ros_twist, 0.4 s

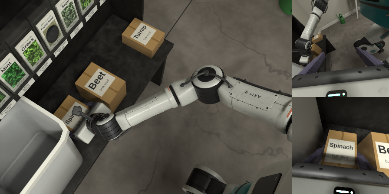R 672 -68 62, 65 0 -76, 0 -100 0, 104. L 299 84 225, 5 -85 -52, -95 12 -28, 128. Camera 326 72 992, 17 -34 -92, -85 -52 3

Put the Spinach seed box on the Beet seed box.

right_twist: {linear: {x: -0.002, y: -0.066, z: 0.214}, angular: {x: 0.00, y: 0.00, z: 0.00}}
right_gripper: {position: 0.098}
left_twist: {linear: {x: 0.000, y: 0.000, z: 0.000}, angular: {x: 0.00, y: 0.00, z: 0.00}}
left_gripper: {position: 0.128}
